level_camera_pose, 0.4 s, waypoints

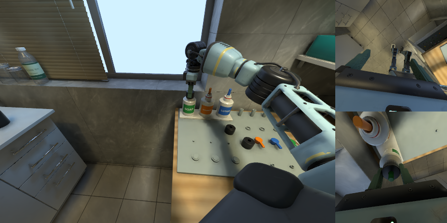R 122 299 571, 0 100 0, -27 0 -96, 44. L -321 106 -25, 0 100 0, 84 0 54, 110. Base. Head -33 36. Camera 457, 0 59 80, 100 0 0
R531575393500600500473500404044 L420527244500600500584500554110 B500500500 E500500

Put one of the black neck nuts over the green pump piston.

R531575393500600500446500416059
